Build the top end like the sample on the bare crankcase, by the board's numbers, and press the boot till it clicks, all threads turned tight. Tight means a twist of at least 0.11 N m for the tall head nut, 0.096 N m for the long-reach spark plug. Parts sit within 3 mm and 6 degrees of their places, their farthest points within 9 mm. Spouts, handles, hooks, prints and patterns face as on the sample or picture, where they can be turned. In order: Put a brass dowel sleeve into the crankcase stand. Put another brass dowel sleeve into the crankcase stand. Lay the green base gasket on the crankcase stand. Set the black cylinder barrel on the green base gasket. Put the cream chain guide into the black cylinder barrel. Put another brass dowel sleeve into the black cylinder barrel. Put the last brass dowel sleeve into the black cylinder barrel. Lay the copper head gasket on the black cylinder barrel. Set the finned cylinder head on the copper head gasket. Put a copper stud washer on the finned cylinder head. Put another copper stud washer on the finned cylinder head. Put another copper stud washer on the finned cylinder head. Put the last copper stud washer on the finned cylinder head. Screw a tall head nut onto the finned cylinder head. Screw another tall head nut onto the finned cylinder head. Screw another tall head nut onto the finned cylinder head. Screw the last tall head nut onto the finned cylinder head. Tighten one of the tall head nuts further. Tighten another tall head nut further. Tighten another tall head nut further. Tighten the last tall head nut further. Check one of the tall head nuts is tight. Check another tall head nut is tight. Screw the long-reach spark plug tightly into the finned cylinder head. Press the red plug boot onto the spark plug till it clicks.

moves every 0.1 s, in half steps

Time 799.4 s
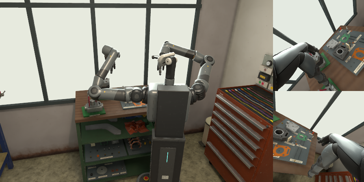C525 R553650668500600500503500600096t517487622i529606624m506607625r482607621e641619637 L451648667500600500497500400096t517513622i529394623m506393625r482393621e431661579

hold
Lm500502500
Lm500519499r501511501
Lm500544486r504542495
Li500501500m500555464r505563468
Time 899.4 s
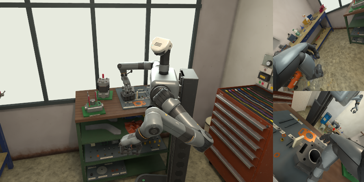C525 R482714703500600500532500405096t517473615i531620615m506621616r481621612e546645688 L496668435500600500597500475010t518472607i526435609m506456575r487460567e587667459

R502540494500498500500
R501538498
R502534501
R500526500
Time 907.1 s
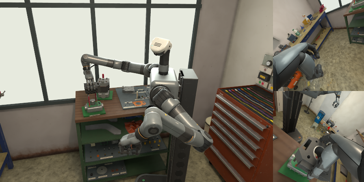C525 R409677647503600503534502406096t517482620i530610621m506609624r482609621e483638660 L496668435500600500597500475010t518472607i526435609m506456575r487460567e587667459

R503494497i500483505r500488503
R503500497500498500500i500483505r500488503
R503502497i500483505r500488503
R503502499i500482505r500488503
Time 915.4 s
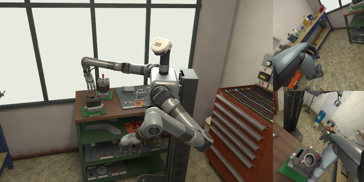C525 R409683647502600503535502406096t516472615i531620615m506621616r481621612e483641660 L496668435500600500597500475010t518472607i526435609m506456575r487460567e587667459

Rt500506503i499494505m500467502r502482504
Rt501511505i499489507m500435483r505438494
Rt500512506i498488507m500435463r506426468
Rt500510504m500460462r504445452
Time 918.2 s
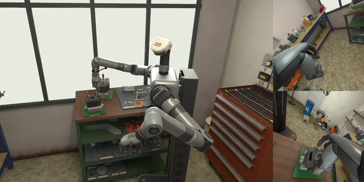C525 R422686655503600502498502400033t517513610i527582617m506544575r487540567e505650677 L496668435500600500597500475010t518472607i526435609m506456575r487460567e587667459

R556512534499564502500t500505499i500496501m500500499r500500499e619498554
R556514534499564502500t500501499i500502501m500500499
R556514534499564502500t500503500i500496498
R556514534500564500500t500508499i499488493m500500498r500500498
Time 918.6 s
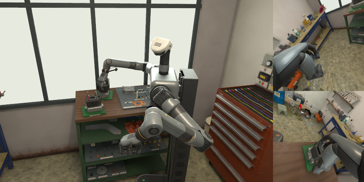C525 R434689662502600500451501413029t517516609i527579614m506544574r487540566e530647687 L496668435500600500597500475010t518472607i526435609m506456575r487460567e587667459

R555514531500562500500t501516497i498482492m500500497r500500497
R554514529500558500500t501515496m500500497r500500497e600466505
R554516529500558500500t500494499i501507500m500500502r500500502
R555516531500560500500t499486501i501515502
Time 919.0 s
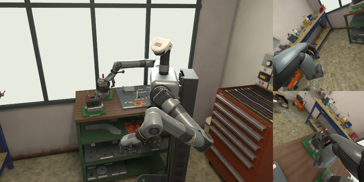C525 R444692668502600499421501438007t518530607i525563606m506544571r487540563e552639689 L496668435500600500597500475010t518472607i526435609m506456575r487460567e587667459

R557514537500564500500e595530482
R557514537500564500500
R558514535502566501500
R559514533502564501500
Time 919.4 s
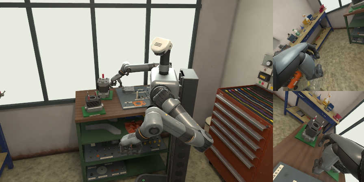C525 R458695676501600498401501487029t517515608i527578609m506544575r487540566e571645684 L496668435500600500597500475010t518472607i526435609m506456575r487460567e587667459

R559514533502566501500
R557514532500566500500
R557516532500564500500
R559518533503564499500
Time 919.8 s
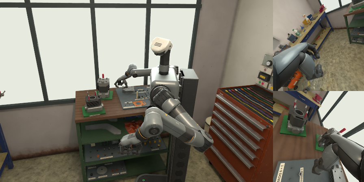C525 R470698684499600498407500536029t517515608i527578609m506544575r487540566e585652676 L496668435500600500597500475010t518472607i526435609m506456575r487460567e587667459

R557516532503564499500e534522469
R557516530500566500500e529520472
R557516530500564500500e518542466
R557518530501564498500e510558463
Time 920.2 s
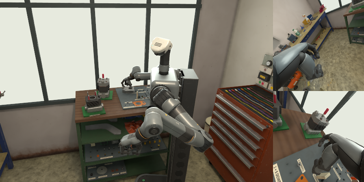C525 R483701690499600499434500575030t517515608i527578609m506544575r487540566e591659668 L496668435500600500597500475010t518472607i526435609m506456575r487460567e587667459

R555520530501566498500
R555522530501564498500
R555522530501564498500
R555522530501564498500e493524489
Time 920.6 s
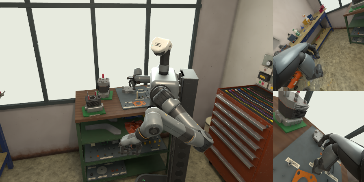C525 R495705697499600500477500597030t517515608i527578609m506544575r487540566e592667662 L496668435500600500597500475010t518472607i526435609m506456575r487460567e587667459

R557528530501560498500e496520488
R555532530501552498500e499520485
R541530523501534498500
R523522512501516498500
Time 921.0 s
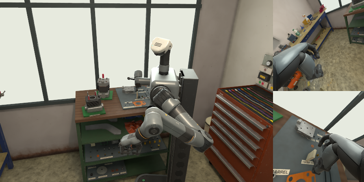C525 R506711703499600500514500599030t517515608i527578609m506544575r487540566e593671659 L496668435500600500597500475010t518472607i526435609m506456575r487460567e587667459

R509514505499506497500
R504508501
hold
R500500500500500500500
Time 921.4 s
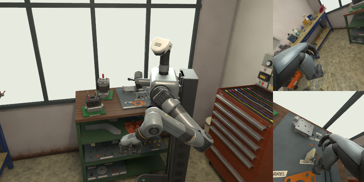C525 R508713704500600500517500599030t517515608i527578609m506544575r487540566e593672658 L496668435500600500597500475010t518472607i526435609m506456575r487460567e587667459

R500500500
hold
R499500502501500498500
R499502504500500487500
R496504505500500477500
R494506504499500472500
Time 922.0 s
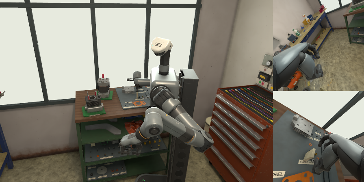C525 R508714704509600500517499599030t517515608i527578609m506544575r487540566e589672662 L496668435500600500597500475010t518472607i526435609m506456575r487460567e587667459

R494508506499500472500
R496510507501500473500
R496514505500500475500e459490533
R499522504500502481500
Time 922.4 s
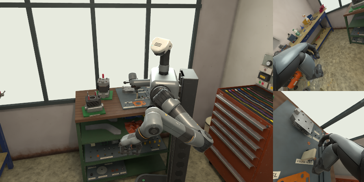C525 R508716705529596500516495599030t517515608i527578609m506544575r487540566e580671669 L496668435500600500597500475010t518472607i526435609m506456575r487460567e587667459

R499526502500500487500
R500524500
R500516500
R500508500
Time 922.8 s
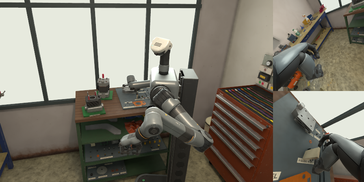C525 R508721706534594500516494599030t517515608i527578609m506544575r487540566e578671671 L496668435500600500597500475010t518472607i526435609m506456575r487460567e587667459

R500504500
hold
hold
hold
Rt501504499i500495500
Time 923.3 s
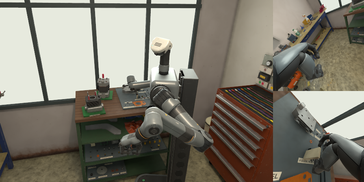C525 R508721706534594500516494599030t517515608i527578609m506544575r487540566e578671671 L496668435500600500597500475010t518472607i526435609m506456575r487460567e587667459

hold
Rt500505499i499495500
Rt500504500i500495500
Ri500495500
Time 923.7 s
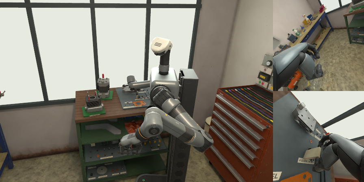C525 R508721706534594500516494599023t517519607i526573609m506544575r487540566e578671670 L496668435500600500597500475010t518472607i526435609m506456575r487460567e587667459

Rt500499500i500498500
Rt500500499
Rt501503499i500497498m500500497r500500498
R500498500t501506499i500495498r500500497
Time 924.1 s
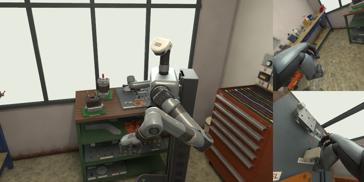C525 R508721706534594500516494599020t517520607i526570608m506544573r487540565e578671670 L496668435500600500597500475010t518472607i526435609m506456575r487460567e587667459

R500494500m500500497
R500486500t500506499i499494498m500500497r500500497
R500480500m500500497r500500497
R498476499m500500497
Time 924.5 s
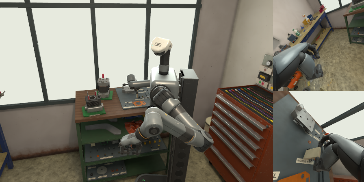C525 R508718706534594500516494599019t517521607i526570608m506544569r487540562e578671671 L496668435500600500597500475010t518472607i526435609m506456575r487460567e587667459

R498472499m500500497r500500497
R491470495500496500500
R483468488500486500500m500500497r500501497
R465466479500468500500e499474516
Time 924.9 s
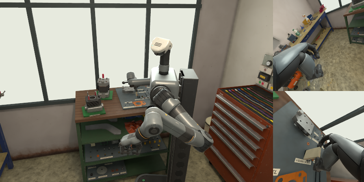C525 R505711704534594503508494600019t516522607i526570608m506544566r487541558e578670672 L496668435500600500597500475010t518472607i526435609m506456575r487460567e587667459

R451464470499448497500e501462522
R448468465499438497500m500501498r500501499e507460517
R448472467500436500500e513462513
R448476467499436502500e516466508
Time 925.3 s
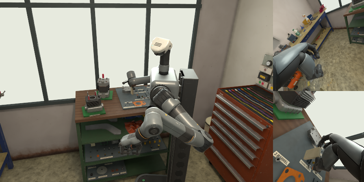C525 R493705698530594518463494593019t516522607i526570608m506545564r487542557e579661676 L496668435500600500597500475010t518472607i526435609m506456575r487460567e587667459

R448478467498434499500e515470505
R448478467498434499500e516470503
R448480467499434502500e516472501
R448482467499434502500e515476501
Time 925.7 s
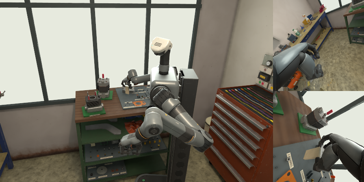C525 R483701692520594528427495569019t516522607i526570608m506545564r487542557e581655677 L496668435500600500597500475010t518472607i526435609m506456575r487460567e587667459

R448482467500434500500e510482501
R446480467498434499500e504478506
R446482467497434501500e500476506
R448484467497434501500e495474509
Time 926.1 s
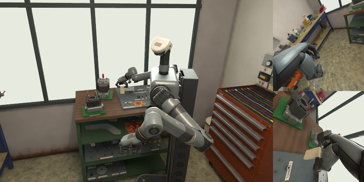C525 R470696683502594534402495520019t516522607i526570608m506545564r487542557e582650678 L496668435500600500597500475010t518472607i526435609m506456575r487460567e587667459

R448484467499434502500e485468514
R446484467500434500500e476464519
R446484467498434499500e469462521
R446482467498436499500e461474521
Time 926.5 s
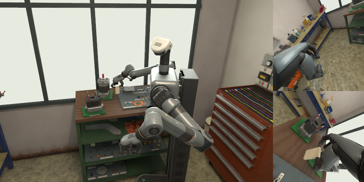C525 R458693676486594531404495471019t516522607i526570608m506545564r487542557e576642682 L496668435500600500597500475010t518472607i526435609m506456575r487460567e587667459

R445484469498434499500e452472522
R445484469498434499500
R448484467498434499500
R448486465498434499500
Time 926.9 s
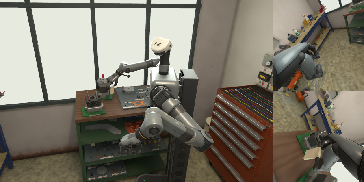C525 R446689668473594521430496429019t516522607i526570608m506545564r487542557e564634687 L496668435500600500597500475010t518472607i526435609m506456575r487460567e587667459

R448486465497436501500
R455488472497446501500
R467490478498458499500
R472490484500462500500e446506503
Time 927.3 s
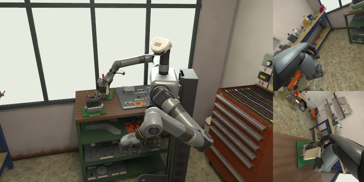C525 R437687662467594510457495410019t516522607i526570608m506545564r487542557e547626688 L496668435500600500597500475010t518472607i526435609m506456575r487460567e587667459

R470490483500460500500e450560504
R462490474498452499500e429604499
R452492467498446499500e405604487
R441494463500444500500e389578472
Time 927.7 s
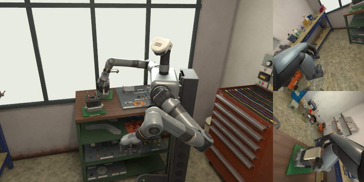C525 R428685656466594495497494400019t516522607i526570608m506545564r487542557e532643688 L496668435500600500597500475010t518472607i526435609m506456575r487460567e586667459

R442498461500448500500e390550464
R458502469500466500500
R479504482502486501500t502505499i499494499r500501499
R492504493502496501500
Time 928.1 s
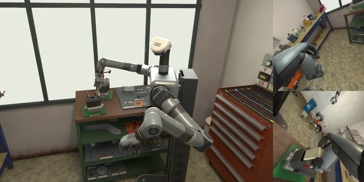C525 R420686650468594489518494402020t517522607i526570609m506545564r487542557e515651682 L496668435500600500597500475010t518472607i526435609m506456575r487460567e587667459

R498502499
R499502502500500500500
hold
hold
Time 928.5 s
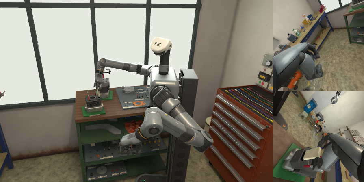C525 R419687650468594489519494402020t517521608i526570609m506545564r486543556e514651681 L496668435500600500597500475010t518472607i526435609m506456575r487460567e587667459

R501498498
hold
R501504503497500501500
R501510504495502502500
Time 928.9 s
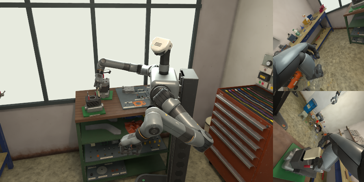C525 R420687650467594488519494402020t517521608i526570609m506545564r486543556e514651681 L496668435500600500597500475010t518472607i526435609m506456575r487460567e587667459

R501512504495504502500
R499510502
R500508500
R500508500
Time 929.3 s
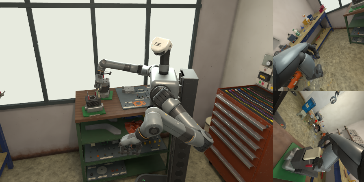C525 R419689650466593486517492402020t517521608i526570609m506545564r486543556e515653681 L496668435500600500597500475010t518472607i526435609m506456575r487460567e587667459

R500508500
R500508500
R502506501
hold
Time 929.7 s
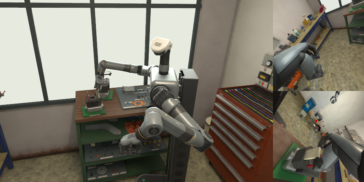C525 R420691650466593486517492402020t517521608i526570609m506545564r486543556e516653681 L496668435500600500597500475010t518472607i526435609m506456575r487460567e587667459

R500500500
hold
hold
R500508500
R500520500
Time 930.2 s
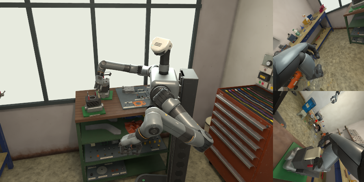C525 R420692650466593486517492402020t517521608i526570609m506545564r486543556e516654681 L496668435500600500597500475010t518472607i526435609m506456575r487460567e587667459

R500528500
R500532500
R502536501
R502534501
